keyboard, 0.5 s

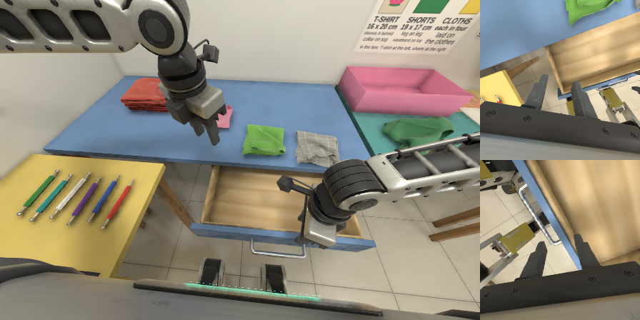R 153 417 109, -6 100 -4, 36 6 93, 46. L -76 253 271, 8 99 11, 80 0 -60, 40. Base. Head 5 52. Camera 1226, 0 79 62, 100 0 0

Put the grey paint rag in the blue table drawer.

R> d38 r33 w54 i1 e17 j1 x1
